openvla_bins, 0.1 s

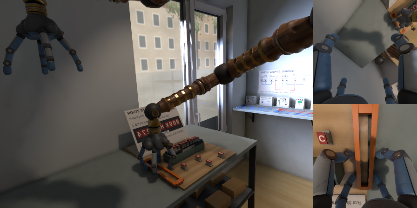R 5 313 817, 8 98 18, -99 5 14, 97, tips 0 -58 179, 58 0 179, 0 58 179, -58 0 179. L -397 -129 593, 8 98 18, 78 -17 60, 195, tips 0 110 179, 110 0 179, 0 -110 179, -110 0 179. Base. Camera 483, -8 -98 -18

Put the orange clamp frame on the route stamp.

128 128 128 128 128 128 129 128 129 128 128 128 128 128 127 128 128 128 128 128 128 128 128 128 128 255 128 128 128 128 128 128 128 128 128 128 128 128 128 128 128
